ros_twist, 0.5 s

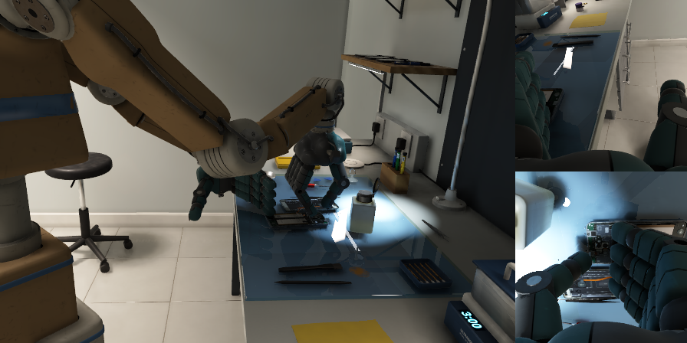R 608 -335 52, 2 -1 -100, -76 66 -3, 24, tips 0 -26 181, 43 23 183, 14 23 183, -14 23 183, -43 23 183. L 447 -197 46, -47 -84 -26, -84 52 -14, 156, tips 0 97 180, 43 -93 183, 14 -93 183, -14 -93 183, -43 -93 183. Camera -254 -841 459, 73 60 -33, 64 -77 4

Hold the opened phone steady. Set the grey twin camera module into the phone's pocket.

right_twist: {linear: {x: -0.024, y: 0.009, z: -0.009}, angular: {x: 0.08, y: 0.12, z: 0.05}}
right_gripper: {position: 0.024}
right_thumb: {thumb_x: 0.000, thumb_y: 0.000, thumb_z: 0.000}
right_index: {index_x: 0.000, index_y: 0.000, index_z: 0.000}
right_middle: {middle_x: 0.000, middle_y: 0.000, middle_z: 0.000}
right_ring: {ring_x: 0.000, ring_y: 0.000, ring_z: 0.000}
right_little: {little_x: 0.000, little_y: 0.000, little_z: 0.000}
left_twist: {linear: {x: 0.000, y: 0.000, z: 0.000}, angular: {x: 0.00, y: 0.00, z: 0.00}}
left_gripper: {position: 0.156}
left_thumb: {thumb_x: 0.000, thumb_y: 0.000, thumb_z: 0.000}
left_index: {index_x: 0.000, index_y: 0.000, index_z: 0.000}
left_middle: {middle_x: 0.000, middle_y: 0.000, middle_z: 0.000}
left_ring: {ring_x: 0.000, ring_y: 0.000, ring_z: 0.000}
left_little: {little_x: 0.000, little_y: 0.000, little_z: 0.000}
